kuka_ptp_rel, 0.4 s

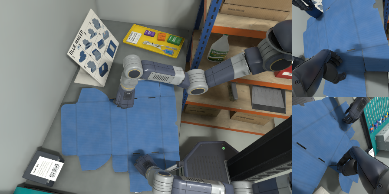R joints 3 55 -10 60 14 -100 -92, 626 -203 980, 30 -50 -81, 1 85 -52, 0, tips 11 40 124, 17 47 124, 4 52 124, -12 52 122, -28 49 110. L joints -2 25 -6 72 30 -76 -54, 521 70 819, -2 4 -100, -50 87 5, 35, tips 15 -24 124, 21 -75 126, 4 -72 126, -12 -71 122, -28 -73 109. Torso joints 635. Base. Camera 549 269 1760, -2 -52 -85, -100 3 1

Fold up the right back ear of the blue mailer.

R: PTP_REL {A1 6.47, A2 2.05, A3 7.21, A4 -20.44, A5 9.31, A6 9.84, A7 -11.06}
R: SET_thumb({thumb_x 1.0, thumb_y 1.0, thumb_z -0.6})
R: SET_middle({middle_x -0.5, middle_y 1.0, middle_z 1.1})
L: PTP_REL {A1 -0.01, A2 -0.05, A3 -0.01, A4 0.10, A5 -0.02, A6 -0.02, A7 0.04}
L: GRIP(34.7)
L: SET_index({index_x 0.5, index_y 4.2, index_z -0.3})
L: SET_middle({middle_x 0.3, middle_y 0.2, middle_z -1.0})
